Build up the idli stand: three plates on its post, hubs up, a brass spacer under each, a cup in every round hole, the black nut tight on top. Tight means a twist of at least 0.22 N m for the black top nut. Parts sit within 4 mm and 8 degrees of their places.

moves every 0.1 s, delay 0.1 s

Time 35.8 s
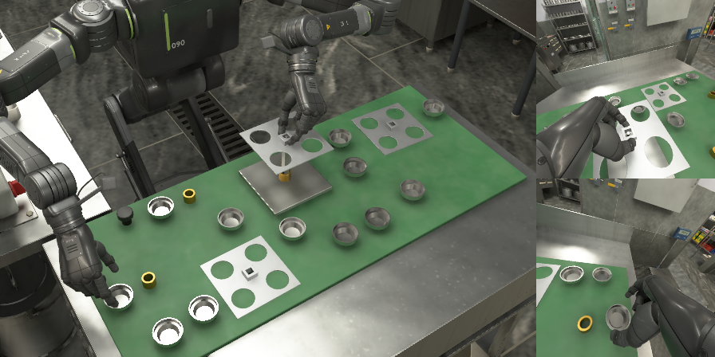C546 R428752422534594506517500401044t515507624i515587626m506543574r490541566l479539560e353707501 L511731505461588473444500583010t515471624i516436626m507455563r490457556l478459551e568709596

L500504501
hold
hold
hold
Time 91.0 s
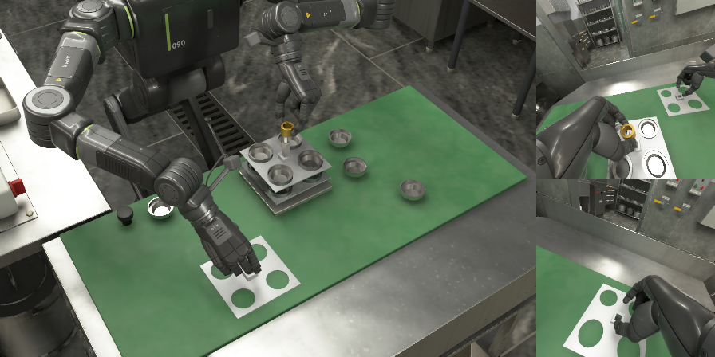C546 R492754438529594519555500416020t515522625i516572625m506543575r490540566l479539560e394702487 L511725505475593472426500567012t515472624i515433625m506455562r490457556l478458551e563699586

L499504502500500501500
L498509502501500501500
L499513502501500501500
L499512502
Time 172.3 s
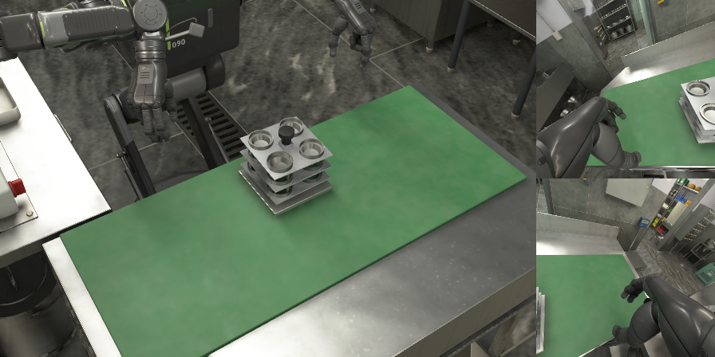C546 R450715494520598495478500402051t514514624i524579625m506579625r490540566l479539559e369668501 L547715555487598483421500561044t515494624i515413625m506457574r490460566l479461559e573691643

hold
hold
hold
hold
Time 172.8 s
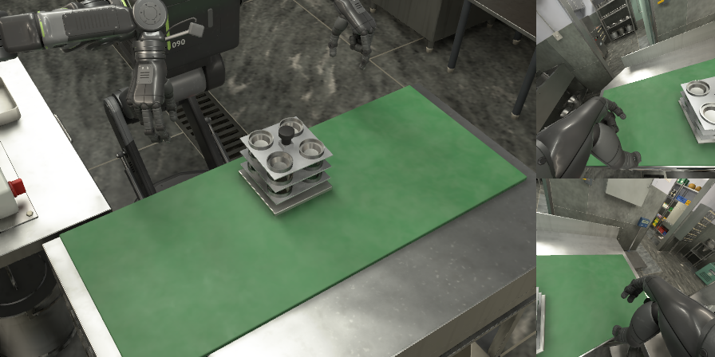C546 R450715494520598495478500402051t514514624i524579625m506579625r490540566l479539559e369668501 L547715555487598483421500561044t515494624i515413625m506457574r490460566l479461559e573691643

done
